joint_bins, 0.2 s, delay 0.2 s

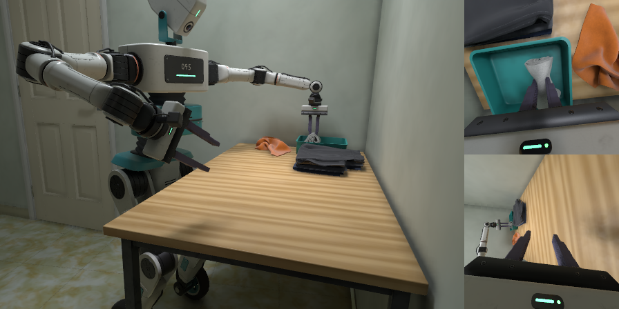R joints 90 68 -107 76 -23 69 -8, 499 -279 946, 10 86 -51, -6 -50 -86, 58. L joints 94 80 -107 57 98 -79 -94, 393 680 860, 2 1 -100, -94 -33 -2, 20. Torso joints 344. Base. Camera 997 -857 1120, -58 79 -22, 80 59 2

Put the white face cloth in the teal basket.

128 128 128 128 128 128 128 116 125 125 129 122 131 132 126 23 128 128 128 128
